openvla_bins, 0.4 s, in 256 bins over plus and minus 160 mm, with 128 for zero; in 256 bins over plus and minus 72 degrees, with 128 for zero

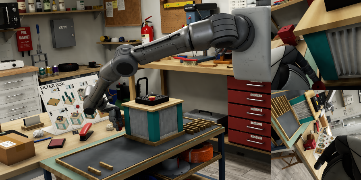R 522 -219 2177, -33 74 58, -77 14 -62, 25, tips 14 22 134, 16 80 135, 7 47 80, -11 43 71. L -82 187 1763, 32 94 10, -40 23 -89, 11, tips 15 -32 134, 16 -69 135, 7 -49 67, -11 -47 60. Base. Camera 617, -7 -98 -21

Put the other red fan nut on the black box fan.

128 128 128 128 128 128 62 128 128 128 128 128 128 128 128 128 128 128 128 125 94 121 128 128 128 0 127 128 128 128 128 128 128 128 128 128 128 128 128 128 128
